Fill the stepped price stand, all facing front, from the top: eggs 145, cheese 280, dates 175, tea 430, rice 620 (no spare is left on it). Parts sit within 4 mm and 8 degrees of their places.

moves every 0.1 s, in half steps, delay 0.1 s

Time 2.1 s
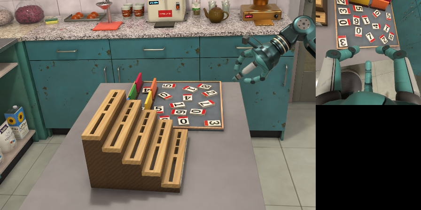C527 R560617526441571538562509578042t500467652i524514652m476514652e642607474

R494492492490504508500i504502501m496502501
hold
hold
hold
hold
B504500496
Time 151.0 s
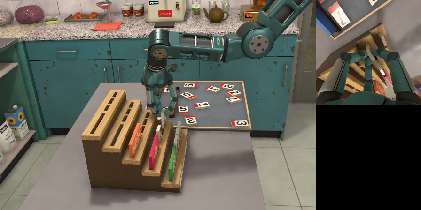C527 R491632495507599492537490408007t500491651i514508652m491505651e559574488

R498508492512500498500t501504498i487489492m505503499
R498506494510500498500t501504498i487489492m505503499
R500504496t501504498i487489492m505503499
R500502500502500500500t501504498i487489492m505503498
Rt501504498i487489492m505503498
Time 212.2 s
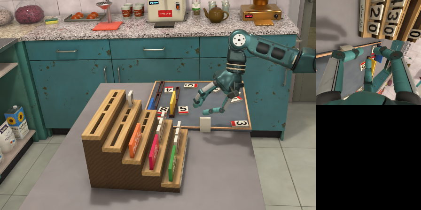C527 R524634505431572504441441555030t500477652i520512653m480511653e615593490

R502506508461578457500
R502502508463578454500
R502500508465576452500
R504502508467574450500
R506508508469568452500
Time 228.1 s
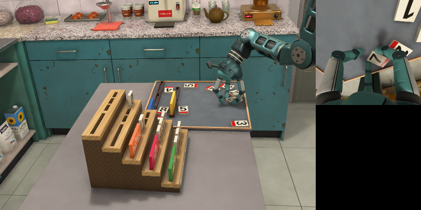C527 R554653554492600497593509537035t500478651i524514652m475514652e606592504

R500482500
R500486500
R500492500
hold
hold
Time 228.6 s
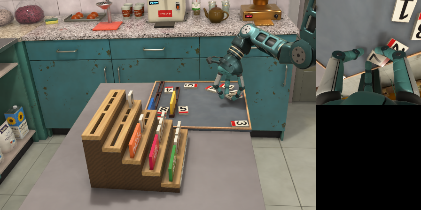C527 R554649554492600497593509537035t500479651i524514652m475514652e606592504

R506492482500490498500
R515484458502476496500
R529484422504458496500
R543488397504446494500
R545502395504444494500m505497499
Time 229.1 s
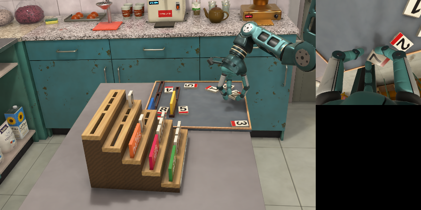C527 R557646545494600497585506553035t500479651i524514652m475514652e608593498

R541518409502452496500
R525528444498472498500
R508530482498490498500
R500524500
R500518502
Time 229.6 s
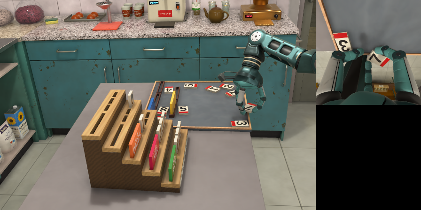C527 R566651526498600498562502579035t500479651i524514652m475514652e615593487

R500512500
R500510498
hold
hold
R500490500
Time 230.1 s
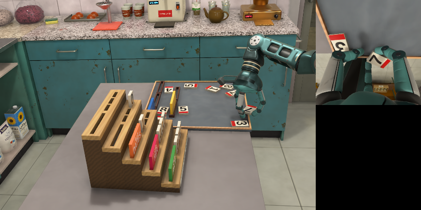C527 R566653526498600498562503579035t500479651i523514652m475514652e615593487

R496476496498498500500
R476464480492490504500
R450462461486480508500
R427474441482472510500
R409488425476466510500
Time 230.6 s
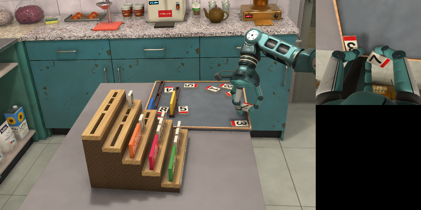C527 R560647521496600493555508583035t500479651i524514652m475515652e614593489

R401496419474462510500
R401498417474464510500
R405500419476466510500
R415504427478470510500
R439516451486480508500
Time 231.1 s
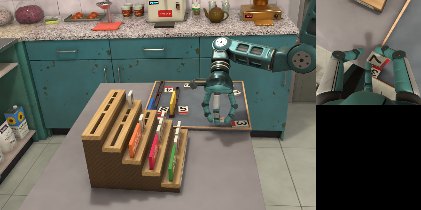C527 R535645499495595469524531592035t500479651i524514652m475515652e599592499

R464528480492490506500
R486528500
R498518508500500502500
R500506510504500500500
R500494508510500498500
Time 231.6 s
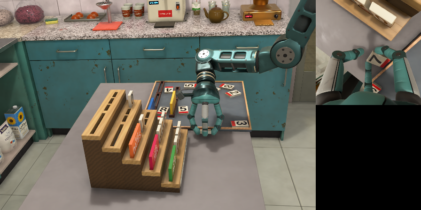C527 R526651493495592462513538591035t500479651i524514652m475515652e589589502

R500484508518500498500
R502482510524500496500
R504482514526500496500
R504486518526500496500
R504492522526500496500
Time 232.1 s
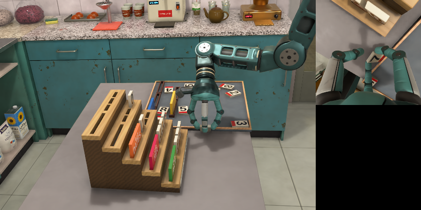C527 R526647496497598478514522597035t500479651i524514652m475514652e591590500

R502496522524500496500
R502500520520500496500
R502504514516500498500
R502502508t500497500i498499499m503498499
Rt500492501i502501500m499500500
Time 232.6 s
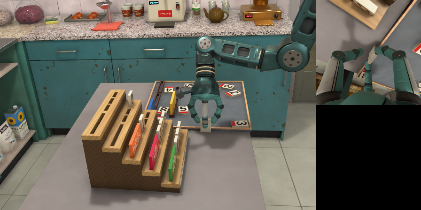C527 R527647502500600499514501599035t500479651i524514652m475514652e592590498

Rt500489501i505503500m497502500
Rm496502500
Ri504502500
R500500502i502501500
R502498510
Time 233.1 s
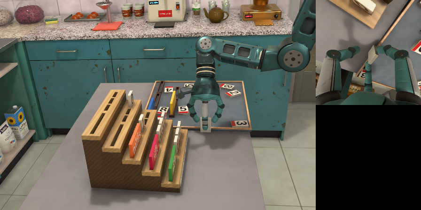C527 R527647502500600500514500599049t500467652i528516652m472516652e592590498

R504496520
R504496524
R504496522
R502498514
hold
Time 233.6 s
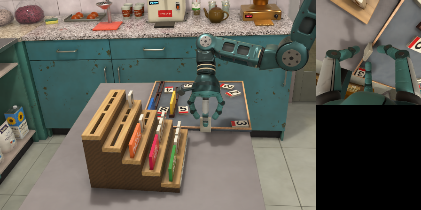C527 R528646507500600500515501599050t500467652i529517652m471517653e591590499

hold
hold
hold
R498498500t500502500i498499500m503499500
R498498500500498500500t500508500i493496500m507496500
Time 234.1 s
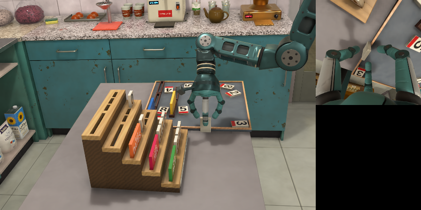C527 R528646508500600500514500599050t500467652i529517652m471517653e591590500

Rt500511500i490494500m510494500
R498500498t500510500i490494500m509495500
R498502496t500503499i496498498m505497498
Rt500501500i499499500m502499500
Rt500504500i497498500m504498500
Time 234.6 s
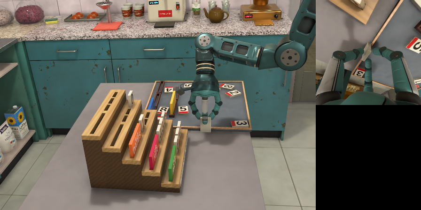C527 R527646507500600500514500599027t500478652i519511651m482511652e591590500

Rt500503501i498499501m503498501
Rt500504500i497498500m504498500
Rt500504500i496498500m504497500
Rt500505500m504497500
Rt500504500i496498500m504497500
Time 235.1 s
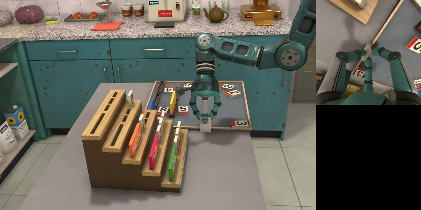C527 R527646507500600500514500599017t500484652i515509652m486508653e591590500

Rt500499500i496498500m501500500
Ri496498500
Ri495497500
Rt500504498i497498498m504498498
Rt500508497i494497496m508495496
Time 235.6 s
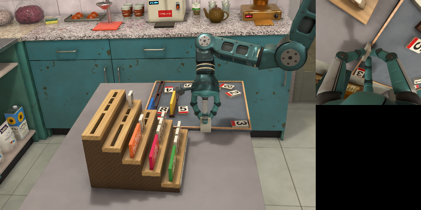C527 R527646507500600500514500599013t500483653i511506653m487507653e591590500

Rt500511496i492495494m512493494
Rt500510496i492495495m510494495
R500498500m507496496
R500486500i495496497
R500472500502498500500i495496497
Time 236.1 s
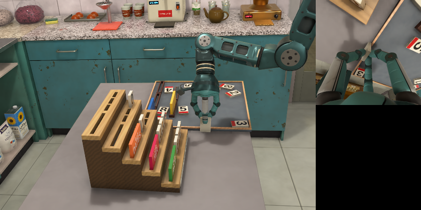C527 R527645507500600500514500599007t500484653i508505650m492505651e591590500

R496460498504492506500
R492452498508482514500i496496497m505496497
R484462494516462528500t500511495i496496497m505496497
R476474490525442542500i496496497m505496497
R476482488529432548500i497495498m505496497
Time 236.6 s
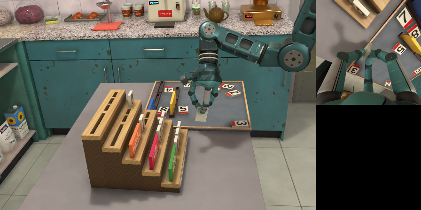C527 R524635507482598507492491599007t500484653i508505650m492505651e592590498

R476484488531430550500i497495498m505496497
R476484488533428548500i497495498m504496497
R476482488535426544500i497495498m504495497
R476480488535424542500i497494497m504495497
R476478486535424540500i497494497m504495497
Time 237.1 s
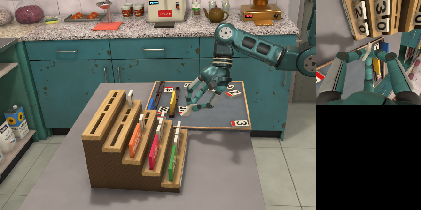C527 R516630503436576506446449567007t500484653i508505651m492505651e604593493

R476476486538424536500i498494497m504495497
R478474486538422534500t500512494i498494497m504495497
R478472488538420532500i498494498m504495497
R474472488540420529500i498494498m503495497
R468478488544420525500i498494498m503495497
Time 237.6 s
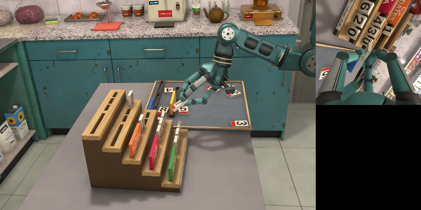C527 R509622499421554473444417498007t500484653i508505650m492505651e606593493

R464484488544422523500i498494498m503495498
R462486488546422519500i498494498m503495498
R462486488548420515500i498494498m503495498
R462486486548422513500i498494498m503495498
R464486486550422513500i498494498m503495498
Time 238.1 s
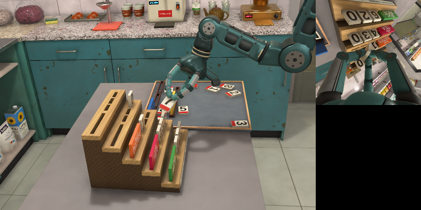C527 R500618495444560444487426434007t500484653i508505650m492505651e592590497

R464484486552422511500i498494498m503495498
R464484484552424509500i498494498m503495497
R464484484554426507500i498494498m503495497
R466486484556426505500i498494498m502495498
R466488482558428505500i498494498m502495498
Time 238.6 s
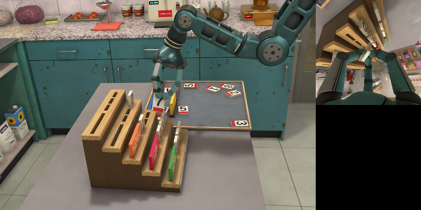C527 R490614491479585452549467420007t500484653i508505650m492505651e574584497

R466490480558430505500i498494498m502494498
R466492478560430503500i498494498m502494498
R468494478560430501500i498494498m502494498
R472504474556434501500i498494498m502494498
R476516472548444501500i498494498m502494498
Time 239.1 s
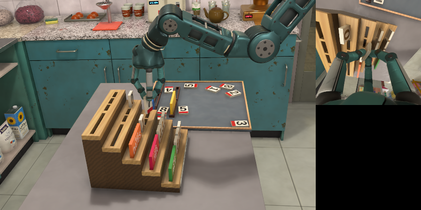C527 R482613486496600498592503462007t500484653i508505651m492505651e563577487

R486526482528464500500i498494498m502494498
R496530492512484500500i498494498m502494498
R500522500i498494498m502494498
Ri498494498m502494498
R500500500498500502500i498494498m502494498
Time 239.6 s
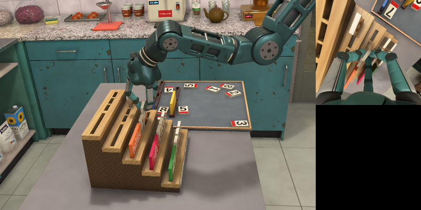C527 R479619483495599516599508485007t500484653i508505651m492505651e563577482

Ri498494498m501494498
Ri498494498m501494498
Ri498494498m501494498
Ri498494498m501494498
Ri498494498m501494498
R502500502i498494498m501494498
R502502504498498500500i498494498m501494498
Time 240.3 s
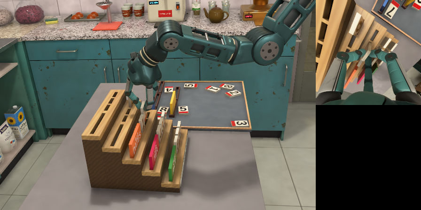C527 R479619483494599515599509485007t500484653i508505651m492505651e564577482

R502506504i498494498m501494498
R500508504i498494498m501494498
R500508500i498494498m501494498
R500506498i498494498m501494498
R500504496i498494498m501494498
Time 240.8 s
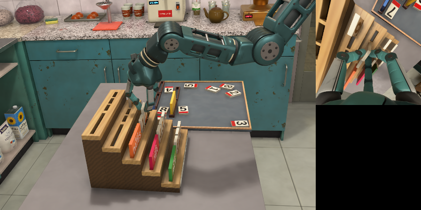C527 R479620484494599514599508486007t500484653i508505651m492505651e564578483

R500504496i498494498m501494498
R500504496498500500500i498494498m501494498
R500506500494500502500i498494498m501494498
R500508506488500502500i498494498m501494498
R500508508486500502500i498494498m501494498
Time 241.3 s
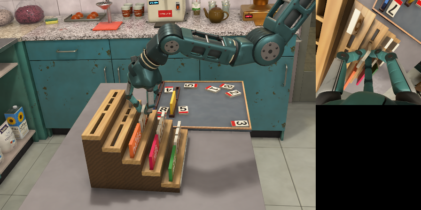C527 R479621483493599512599508486007t500484653i508505651m492505651e565578483

R500508508488500502500i498494498m501494498
R502508508490500502500i498494498m501494498
R502508508490500502500t500510496i493496496m508495496
hold
R500502502
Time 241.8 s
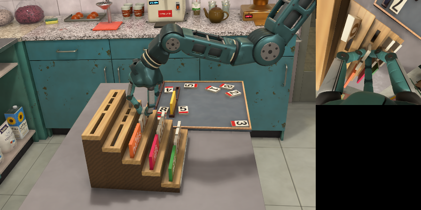C527 R479624485492600501598508485007t500484653i508505651m492505651e566579487

hold
hold
Rt500505498i497498498m503498498
Rt500500499i500500501m501500500
Rt500499500i501501500m499501500
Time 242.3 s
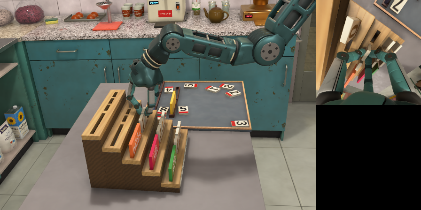C527 R479624485491600500598508485007t500483653i508505650m492504651e566579487

Rt500499500i502501500m498501500
Rt500499500i502501500m498501500
Rt500498500i503502500m497502500
Rt500497499i503502500m497502500
Ri503502500m497502500
Rt500501500i504502501m496502501
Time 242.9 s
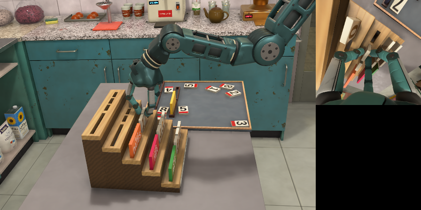C527 R479624485492600500598508485015t500479653i512507651m489507651e566579487

Rm496502501
R500492500
R500480500i502501501m498501501
R502466502496504500500t500500499i502501501
R508456504492512500500m499501501
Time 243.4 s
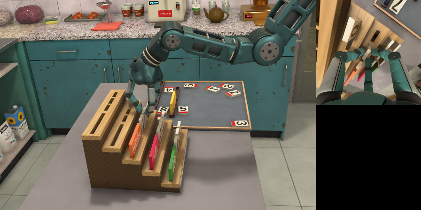C527 R479621485492600500598508484020t500480653i515509652m485509652e566579487

R520464518484530500500t500495499i505503500m495503500
R534486538472554500500t500490500i510506500m490506500
R543504555462572498500t500490500i510506500m490506500
R545514561458580497500t500493500
R545522565458582497500
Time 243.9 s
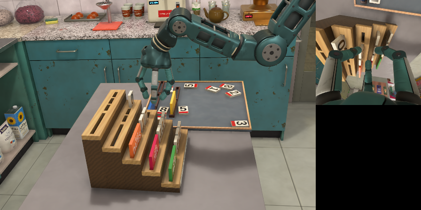C527 R487616493487597480581498441041t500470652i525514652m475514652e570582491

R543524563460582497500
R543524559460584497500
R545524557462584498500
R545524559462584498500
R545522559462584498500
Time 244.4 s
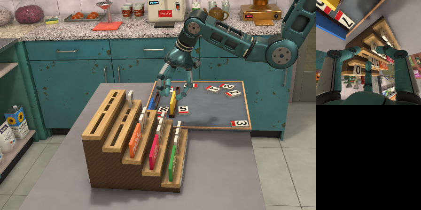C527 R499622510464586463516466407046t500469652i527515652m473516652e582587498

R545522557464584498500
R545522557466586498500
R545522557466586498500
R545522555466586498500
R545522555466586498500
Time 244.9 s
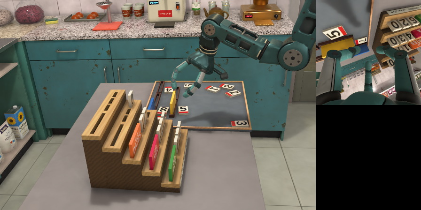C527 R511628526438575476448438441046t500469652i527515652m473516652e594590500

R545520555466586496500
R547520555468586496500
R545520555468586496500
R545520555468586496500
R547518555468588494500
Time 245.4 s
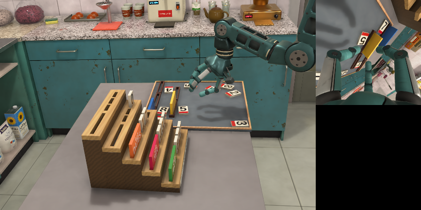C527 R524634542433574507428433517046t500469652i527515652m473516652e600592500

R547518555468588492500
R545516557470586492500
R547516557470586492500
R549514557468588492500
R549512555468588492500
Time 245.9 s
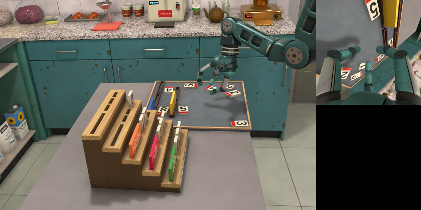C527 R538639558456584531468453582046t500469652i527515652m473516652e600591504

R549510555468586490500
R551508555466584488500
R551506555464586488500
R551504555466586488500
R553504553466584488500
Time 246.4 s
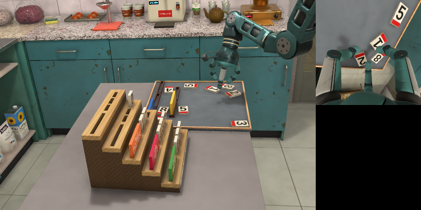C527 R553642573491597523540483590046t500469652i527515652m473516652e598588516

R553510549466584488500
R553516545468582490500
R542524533478562492500
R524532516490534494500
R510530504498514498500
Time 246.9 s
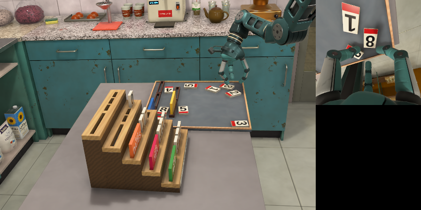C527 R566646583507600496588496547046t500469652i527515652m473516652e599581531

hold
hold
R500500500500500500500
hold
R500500500
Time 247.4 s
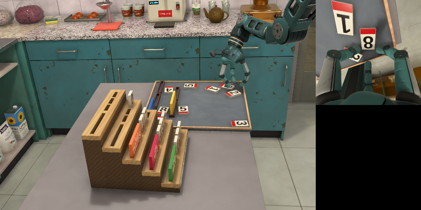C527 R567649583507600495590496543046t500469652i527515652m473516652e599581532

R500504498
R498514498
R498520498500498500500
R498518500
R500512500
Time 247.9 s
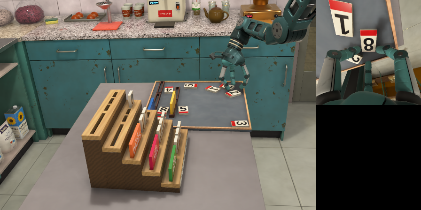C527 R566652583507600495590496544046t500469652i527515652m473516652e599581533

R500506500
R500506500t500504500i497498500m504498500
hold
Ri497498501m504498500
R502508500500500498500t500501500i499500500m501499500
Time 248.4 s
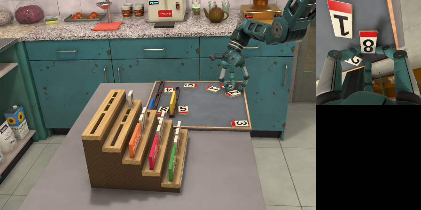C527 R566653583507600495590496544041t500470652i525514652m476514652e599580533

Rt500503499i496498499m504498498
hold
R502502498t500504499i496497499m504498499
R502496498
R500488500
R500480500
